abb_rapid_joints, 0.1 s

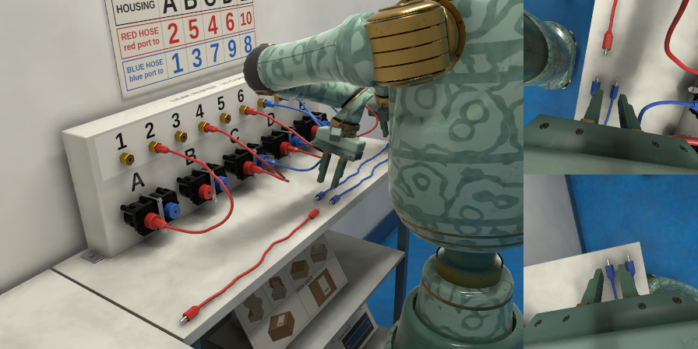R joints 92 71 -124 111 -146 84 -62, 364 -455 44, 0 -34 -94, -100 0 0, 27. L joints 85 -9 -115 91 -142 101 -13, 353 -50 51, 20 22 -95, 98 0 20, 27. Torso joints 355. Base. Camera -204 913 554, 57 -72 -40, -80 -60 -6
T_ROB_R: MoveAbsJ [92.0,71.4,-124.0,111.2,-146.4,84.0,-61.9], vmax, fine, tool0;
T_ROB_R: g_MoveTo 27.4;
T_ROB_L: MoveAbsJ [84.8,-9.2,-114.5,91.4,-141.5,101.0,-12.7], vmax, fine, tool0;
T_ROB_L: g_MoveTo 27.4;
Set_torso [355.0];
Set_base [0.0,0.0,0.0];

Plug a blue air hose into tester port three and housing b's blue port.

T_ROB_R: MoveAbsJ [91.9,70.9,-123.7,110.3,-145.8,83.9,-62.3], vmax, fine, tool0;
T_ROB_L: MoveAbsJ [84.8,-8.9,-114.5,91.2,-141.6,100.6,-12.9], vmax, fine, tool0;
Set_base [0.1,0.0,0.0];
